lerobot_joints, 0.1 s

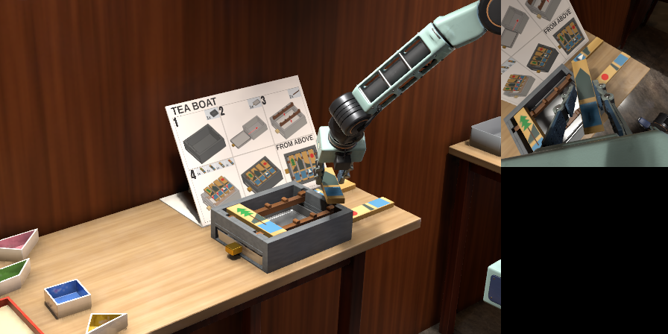R joints -14 25 19 112 114 -49 115, 556 112 150, 50 -38 -77, -60 -80 0, 39. Torso joints 406. Base. Camera -618 1421 943, 68 -61 -40, -67 -75 1
{"j1.pos": -13.9, "j2.pos": 25.1, "j3.pos": 19.0, "j4.pos": 112.4, "j5.pos": 114.0, "j6.pos": -49.1, "j7.pos": 115.4, "grip.pos": 28, "t1.pos": 406.5, "forward.pos": 0.0, "left.pos": 0.0, "turn_left.pos": 0.0}

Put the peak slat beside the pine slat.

{"j1.pos": -13.9, "j2.pos": 26.1, "j3.pos": 20.7, "j4.pos": 111.9, "j5.pos": 109.9, "j6.pos": -45.2, "j7.pos": 112.4, "grip.pos": 21, "t1.pos": 406.0, "forward.pos": 0.1, "left.pos": 0.1, "turn_left.pos": 0.0}
